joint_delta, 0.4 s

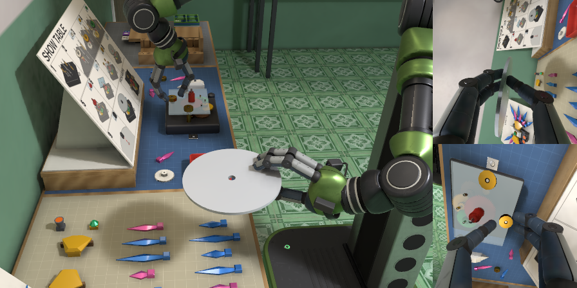R joints -12 32 37 -5 -109 -7, 537 -128 85, 0 0 -100, 94 33 0, 28, tips 0 -23 145, 12 22 146, -12 22 146. L joints 67 -13 77 61 -80 -115, 384 335 177, 88 -45 17, 15 -8 -98, 0, tips 0 9 144, 12 -7 146, -12 -6 145. Torso joints 825. Base. Camera 528 928 625, -9 -83 -56, -100 9 2

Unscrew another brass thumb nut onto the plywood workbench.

R500511469500521502501t500501500i500499500m500499500 L500500500501500499500t500476487i500528482m500523486 B500500500
